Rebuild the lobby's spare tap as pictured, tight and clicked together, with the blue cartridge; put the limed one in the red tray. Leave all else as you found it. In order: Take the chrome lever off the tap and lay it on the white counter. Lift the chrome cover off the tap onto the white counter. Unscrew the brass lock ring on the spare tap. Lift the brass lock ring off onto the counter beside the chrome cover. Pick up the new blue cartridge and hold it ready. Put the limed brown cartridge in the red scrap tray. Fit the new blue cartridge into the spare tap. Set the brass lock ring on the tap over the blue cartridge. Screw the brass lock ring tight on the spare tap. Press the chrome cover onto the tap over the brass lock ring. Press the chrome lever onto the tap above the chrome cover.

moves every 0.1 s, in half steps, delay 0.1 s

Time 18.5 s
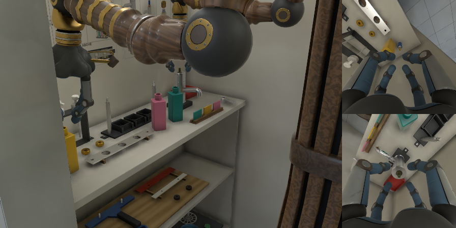C521 R511580591500600500429500571071t500455679i545500679m500545679r455500679e601521539 L435576446487599498587511451035t500527679i527500679m500473679r473500679e521520378

R503532500t500504500r505500500
R504530498t500504500i494500500m500495500r505500500
R504522498t500504500i494500500m500495500r505500500
R503514500t500504500i494500500m500495500r505500500
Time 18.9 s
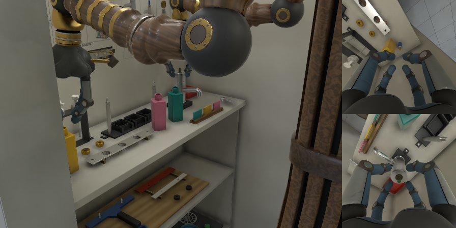C521 R511586591500600500429500571062t500459679i539500679m500541679r460500679e601521538 L435576447487599498587511451035t500527679i527500679m500473679r473500679e521520378

R503506500t500504500i494500500m500495500r505500500
R501502498t500504500i494500500m500495500r505500500
Rt500504500i499500499m500495500r505500500
Rt500504500i500500499m500495500r505500500
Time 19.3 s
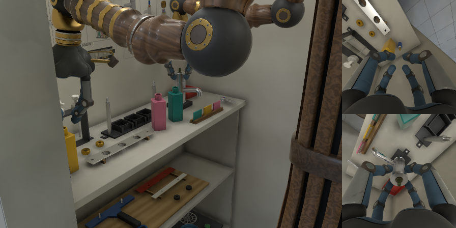C521 R511589591500600500429500571052t500464679i534500680m500535679r465500679e601521538 L435576446487599498587511451035t500527679i527500679m500473679r473500679e521520378

Rt500504500m499500500r500500499
Rt500505498i488500496m499491496r510500496
Rt500517491i470500485m499473485r528500485
Rt500528483i457500473m500458473r542500473
R503496500t500530481i454500469m500455469r545500469
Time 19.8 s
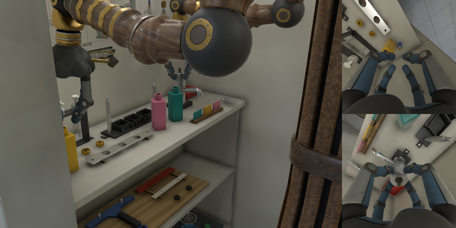C521 R511589591500600500429500571044t500468678i532500679m500532678r468500679e601521538 L435576447487599498587511451035t500527679i527500679m500473679r473500679e521520378

R503492500i455500469
R503486500
R503480500t500529482
R503474500
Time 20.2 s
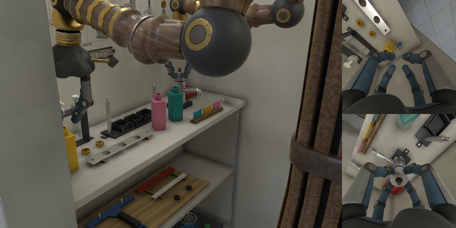C521 R511587591500600500429500571042t500470677i531500678m500531678r469500678e601521538 L435576447487599498587511451035t500527679i527500679m500473679r473500679e521520378

R503462500e500496518
R503444500
R507436504498504499500
R513442506498508499500
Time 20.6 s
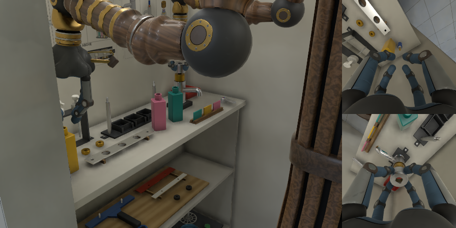C521 R511578591500600500430500571042t500470677i531500678m500531678r469500678e601521539 L435576446487599498587511451035t500527679i527500679m500473679r473500679e521520378

R531470519500514500500
R554504533500518500500
R570536541500524500500
R575556545500528500500
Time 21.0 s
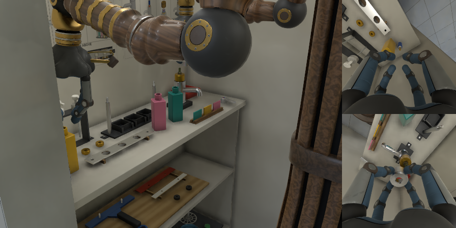C521 R519574597500600500438500579042t500470677i531500678m500531678r469500678e603521538 L435576446487599498587511451035t500527679i527500679m500473679r473500679e521520378

R573566547500530500500
R570572544501530498500
R567576541501530498500
R564578539501530498500
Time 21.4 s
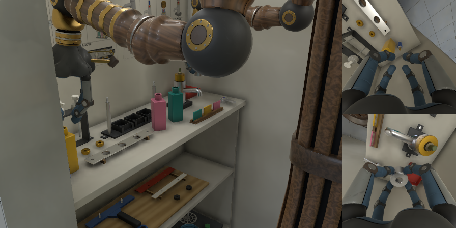C521 R532587606500600500455500589042t500470677i531500678m500531678r469500678e606523532 L435576447487599498587511451035t500527679i527500679m500473679r473500679e521520378

R561582536501530498500
R554584533502530501500
R542582525502528501500e510496513
R527572515503522500500
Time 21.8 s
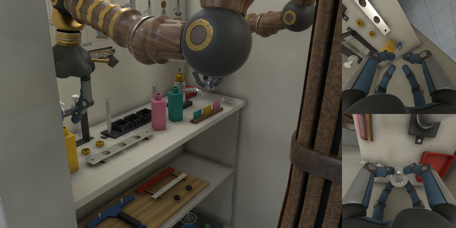C521 R546608614500600499479501598042t500470677i531500678m500531678r469500678e608524532 L435576447487599498587511451035t500527679i527500679m500473679r473500679e521520378

R513552506503512500500
R504532498
R501512498
R501502498500500500500
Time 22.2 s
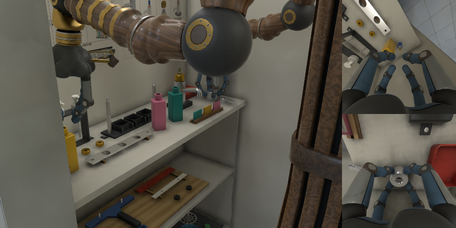C521 R549618616500600500487500599042t500470677i531500678m500531678r469500678e609523534 L435576447487599498587511451035t500527679i527500679m500473679r473500679e521520378

hold
R501498498
Rt500522488i465500479m501465479r535500479
Rt500508497i487500495m500487495r513500495
R501500498t500499500i500500501m499500500r499500500
R501502498t500499500i501500500m500501500
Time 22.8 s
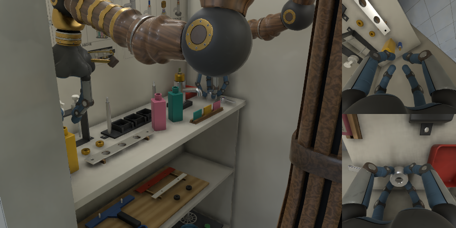C521 R549618616500600500487500599043t500469678i531500679m500531678r469500678e609523535 L435576447487599498587511451035t500527679i527500679m500473679r473500679e521520378

Rt500499499i501500499m500501499r499500499
Rt500499499i502500499m500502499r499500499
Rt500497500i503500500m500503500r497500500
R501496498t500497500i503500500m500503500r497500500
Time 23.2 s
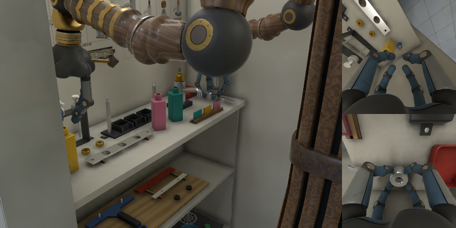C521 R549619616500600500487500599048t500466678i534500679m500534678r466500678e609523535 L435576447487599498587511451035t500527679i527500679m500473679r473500679e521520378

R501490498i503500500m500503500r497500500
R503472500t500499501i503500500r497500501
R500450497500504500500t500498501m500502501
R488430490500516500500
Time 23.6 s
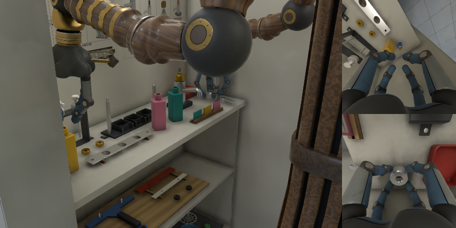C521 R549616616500600500487500599054t500463678i537500679m500537678r463500678e609523534 L435576447487599498587511451035t500527679i527500679m500473679r473500679e521520378

R474418481500528500500
R460416473500532500500
R452418467500532500500
R446424462498532499500
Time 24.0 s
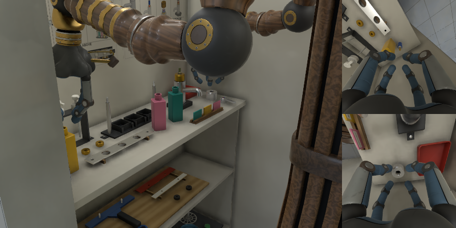C521 R545601613500600500502500600057t500462679i538500679m500539679r462500679e608524530 L435576447487599498587511451035t500527679i527500679m500473679r473500679e521520378

R442428461498534499500
R437432460500534500500
R434438457499532502500
R432446453499532502500e483490530
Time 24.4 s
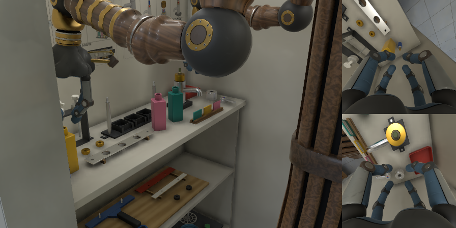C521 R531584604501600501529499596057t500462679i539500679m500539679r462500679e605523531 L435576447487599498587511451035t500527679i527500679m500473679r473500679e521520379

R431458452500532500500e478490532
R437482457499528502500
R449510464499522502500
R468542478499520502500
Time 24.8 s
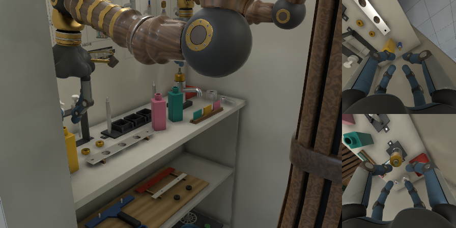C521 R515575595500600500551499586057t500462679i539500679m500539679r462500679e600522536 L435576446487599498587511451035t500527679i527500679m500473679r473500679e521520378

R485562490499516502500
R498560496499510502500
R503546500
R503526500
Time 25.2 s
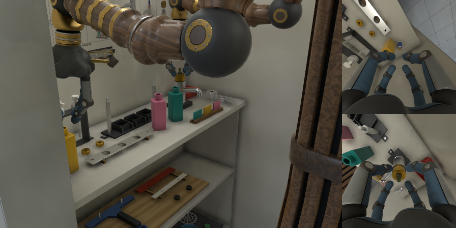C521 R510586591501600499561500579057t500462679i539500679m500539679r462500679e598521536 L435576446487599498587511451035t500527679i527500679m500473679r473500679e521520378

hold
hold
hold
hold
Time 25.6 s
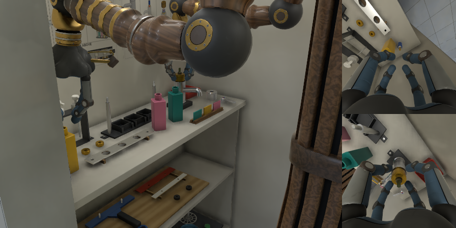C521 R510590591500600500561500579057t500462679i539500679m500539679r462500679e598522535 L435576446487599498587511451035t500527679i527500679m500473679r473500679e521520378

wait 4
R503498500500498500500t500504500i495500500m500495500r506500500
R503498500500496500500
R503498500500494500500t500504500i495500500m500495500r506500500
R503500500500494500500t500504500i495500500m500494500r506500500
